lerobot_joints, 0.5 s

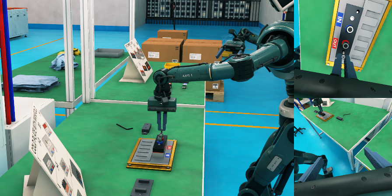R joints -17 65 30 121 -64 75 -49, 365 -287 270, 29 77 -57, 94 -35 0, 110. L joints 63 73 -73 74 86 -80 -75, 442 535 97, -1 -1 -100, 97 26 -1, 8. Torso joints 431. Base. Camera -86 1964 626, 37 -89 -26, -92 -39 2
{"right_j1.pos": -16.5, "right_j2.pos": 64.6, "right_j3.pos": 29.9, "right_j4.pos": 120.9, "right_j5.pos": -64.1, "right_j6.pos": 74.9, "right_j7.pos": -49.1, "right_grip.pos": 100, "left_j1.pos": 62.8, "left_j2.pos": 73.1, "left_j3.pos": -72.7, "left_j4.pos": 74.3, "left_j5.pos": 85.7, "left_j6.pos": -79.9, "left_j7.pos": -74.7, "left_grip.pos": 8, "t1.pos": 431.4, "forward.pos": 0.0, "left.pos": 0.0, "turn_left.pos": 0.0}

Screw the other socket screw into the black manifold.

{"right_j1.pos": -16.5, "right_j2.pos": 64.7, "right_j3.pos": 29.9, "right_j4.pos": 120.9, "right_j5.pos": -64.1, "right_j6.pos": 74.9, "right_j7.pos": -49.1, "right_grip.pos": 100, "left_j1.pos": 61.5, "left_j2.pos": 72.5, "left_j3.pos": -73.0, "left_j4.pos": 73.5, "left_j5.pos": 85.6, "left_j6.pos": -78.2, "left_j7.pos": -75.0, "left_grip.pos": 0, "t1.pos": 431.4, "forward.pos": 0.1, "left.pos": 0.1, "turn_left.pos": 0.0}
